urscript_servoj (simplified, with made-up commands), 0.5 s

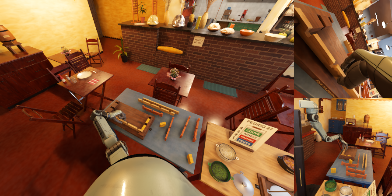R joints -33 31 61 -49 -98 56, 630 165 64, -21 -42 -88, 81 -58 8, 15, tips 19 37 149, 29 71 151, 7 71 150, -14 52 67. Torso joints 745. Base. Head -7 46. Camera 110 -10 887, 69 -8 -72, -12 -99 0
servoj([-0.5776, 0.5394, 1.0707, -0.8502, -1.7052, 0.9763])
rq_move(222)
set_thumb([0.019, 0.037, 0.149])
set_index([0.029, 0.071, 0.151])
set_middle([0.007, 0.071, 0.150])
set_ring([-0.014, 0.052, 0.067])
set_torso([0.745])
set_base([0.000, 0.000, 0.0000])
set_head([-0.1215, 0.8031])

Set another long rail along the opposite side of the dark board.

servoj([-0.5771, 0.5370, 1.1006, -0.8531, -1.7227, 0.9550])
rq_move(206)
set_thumb([0.019, 0.035, 0.149])
set_index([0.030, 0.077, 0.150])
set_middle([0.008, 0.077, 0.150])
set_ring([-0.014, 0.049, 0.078])
